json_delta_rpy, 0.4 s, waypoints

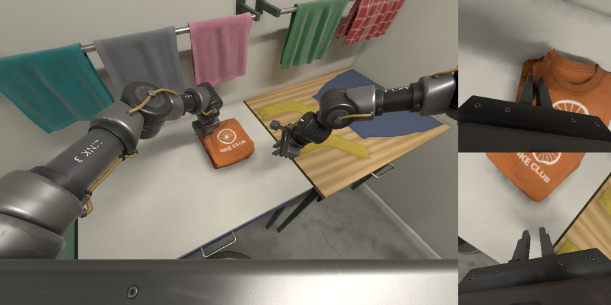R 537 -183 998, 31 27 -91, 95 -19 26, 20. L 697 113 914, 31 15 -94, 45 -89 1, 8. Base. Head 0 54. Camera 123 0 1560, 58 0 -81, 0 -100 0

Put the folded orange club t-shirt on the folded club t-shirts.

{"right": {"position": {"x": 0.2, "y": 0.0, "z": -0.1}}, "left": {"position": {"x": 1.2, "y": -2.2, "z": -0.2}, "rotation": {"roll": 0.5, "pitch": 0.0, "yaw": 0.0}, "grip": 0.04}}
